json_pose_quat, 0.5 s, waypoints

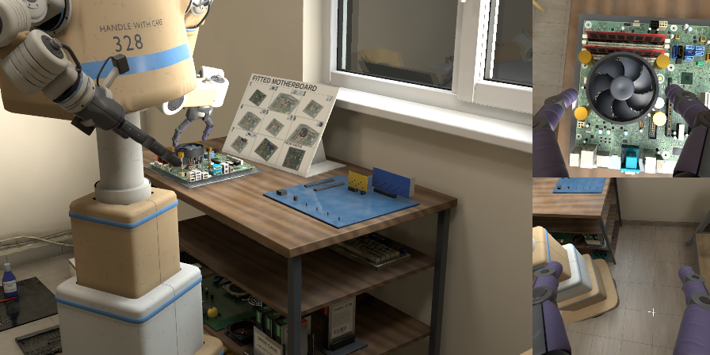R 323 -313 369, 19 74 -65, 93 -35 -12, 126, tips 0 -74 146, 0 74 147. L -216 592 110, -45 15 -88, 33 95 -1, 98, tips 0 57 146, 0 -57 147. Base. Camera 997 -1167 651, -45 84 -30, 88 47 -1
{"right": {"position": [0.323, -0.313, 0.369], "rotation": [0.282, -0.760, -0.497, -0.311], "gripper": 0.126, "thumb": [0.000, -0.074, 0.146], "index": [0.000, 0.074, 0.147]}, "left": {"position": [-0.216, 0.592, 0.110], "rotation": [0.241, -0.161, -0.956, -0.037], "gripper": 0.098, "thumb": [0.000, 0.057, 0.146], "index": [0.000, -0.057, 0.147]}, "base": [0.000, 0.000, 0.000]}

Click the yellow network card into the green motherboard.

{"right": {"position": [0.323, -0.312, 0.369], "rotation": [0.282, -0.760, -0.497, -0.310]}, "left": {"position": [-0.270, 0.563, 0.109], "rotation": [0.243, -0.117, -0.963, -0.024]}, "base": [0.002, 0.006, -0.080]}
